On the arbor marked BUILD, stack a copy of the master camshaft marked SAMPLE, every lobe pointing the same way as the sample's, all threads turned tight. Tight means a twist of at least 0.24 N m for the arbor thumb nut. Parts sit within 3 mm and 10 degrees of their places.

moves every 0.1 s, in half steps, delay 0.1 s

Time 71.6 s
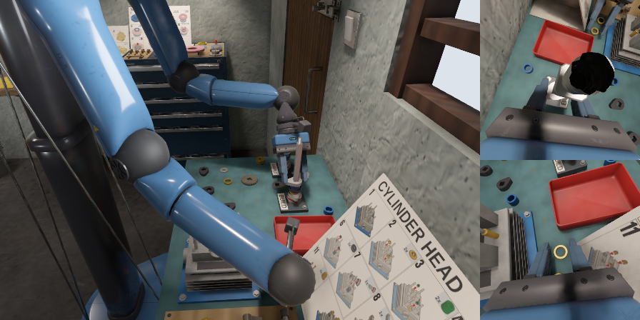C532 R521643360503574567600500495036e456566359 L537625414508582443401500486045e457567474

L500500500
hold
R500496500 L500494500
R500474500 L500476500
R502450506 L500452500
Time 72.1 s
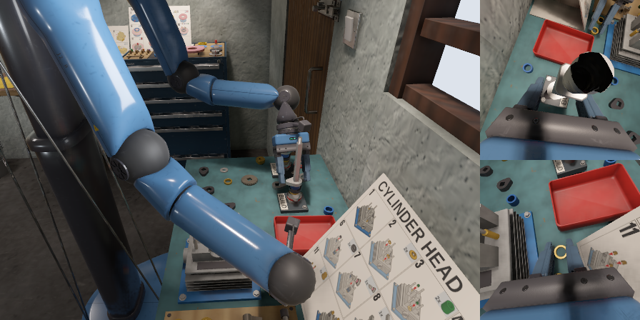C532 R521643360503574567600500495026e456567359 L537624415508582443401500487062e457567474

R508428530500504500500 L500420500
R516414554500508500500 L498398500
R522412576500508500500 L498384500
R528414590502510500500 L498384504500502502500
R530416594502512500500 L494402520502506500500
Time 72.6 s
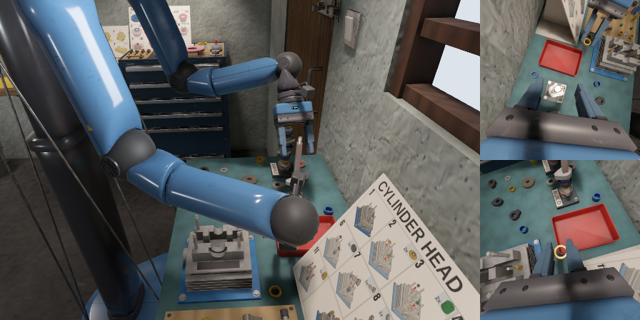C532 R525622373507575565599500490026e449570366 L537599415508582443401500486062e458567474

R530418592502512500500 L484434542504510500500
R530416592502512500500 L462488564502520498500
R530416594502512500500 L440534576496528496500
R530416594502512500500 L418552570486534498500
R528416592502512498500 L404552560480534500500
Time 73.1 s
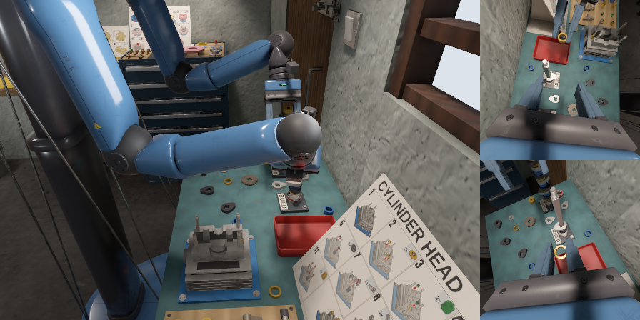C532 R533599398514575564598500478026e446571372 L527593429500581442400503503062e454569478

R526422586502510498500 L408558558482526502500
R524434576502510500500 L418562560486518504500
R518470552 L420564562490512506500
R512500528502504500500 L416566560492508506500
R504510512 L410564554492508504500
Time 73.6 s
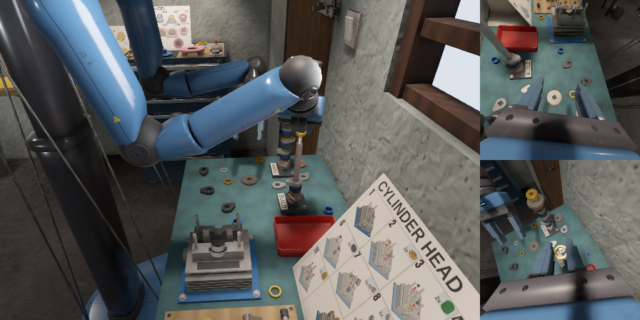C532 R539584418520575563595500470026e453569376 L503609446486572432403502522062e433572483

R500506504 L406560546494506504500
L400558540494506504500
L398556532494506504500
R500500500 L404554522496504506500
L418552514496504504500
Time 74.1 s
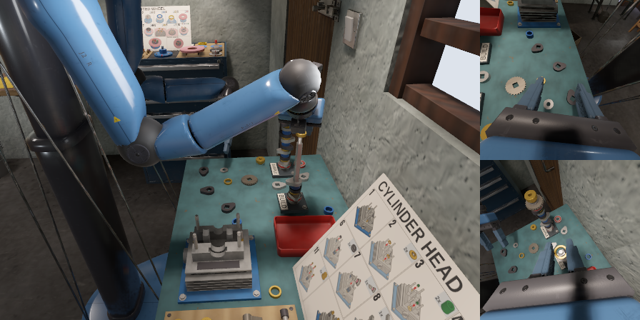C532 R539585419520574564595500469026e452569377 L476625457480566427404501527062e414571479

L448546508
L480536502500502502500
L496524502
L500512502
hold
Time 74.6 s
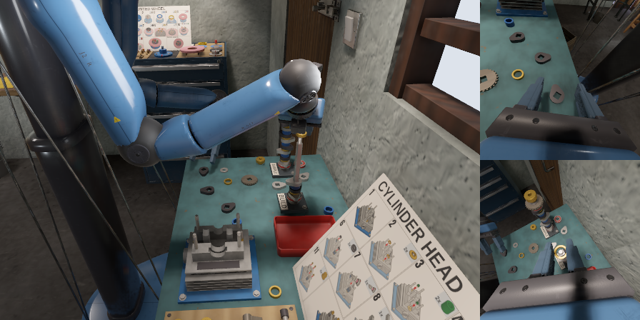C532 R539586419520574564595500469026e452569377 L467635459478564426404500529062e409570476

hold
hold
hold
R498510502 L500516498500500500490
R498522504 L500532498
